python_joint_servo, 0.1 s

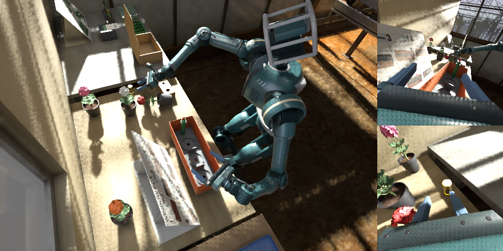R joints 94 34 -118 76 -146 37 87, 717 -245 87, 83 -5 -55, -6 -100 1, 46. L joints -1 35 39 107 -69 78 -52, 426 367 205, 64 -76 -7, -77 -64 3, 110. Torso joints 336. Base. Camera 579 788 1045, -11 -59 -80, -99 11 5
right.servo_j([1.645, 0.599, -2.068, 1.323, -2.542, 0.654, 1.513])
right.gripper.move(0.046)
left.servo_j([-0.021, 0.608, 0.673, 1.870, -1.209, 1.368, -0.909])
left.gripper.move(0.110)
torso.move(0.336)
base.move(0.000, 0.000, 0.000)

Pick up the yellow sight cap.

right.servo_j([1.602, 0.568, -2.060, 1.217, -2.531, 0.632, 1.511])
left.servo_j([-0.021, 0.609, 0.674, 1.871, -1.208, 1.368, -0.908])
